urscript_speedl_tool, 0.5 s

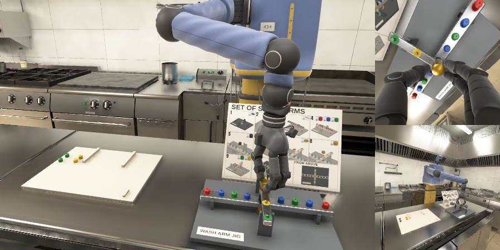R 233 434 674, -1 100 0, 30 0 -95, 31, tips 0 -28 177, 15 25 178, -15 27 178. Base. Camera 565, 0 36 93, 100 0 0

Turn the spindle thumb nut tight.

speedl(in_tool([-0.002, 0.001, 0.000, 0.00, 0.00, -1.85]), a=5)
rq_move(199)
set_thumb([0.000, 0.000, 0.000])
set_index([0.000, 0.002, -0.001])
set_middle([0.000, 0.000, 0.000])
set_base([0.000, 0.000, 0.000])
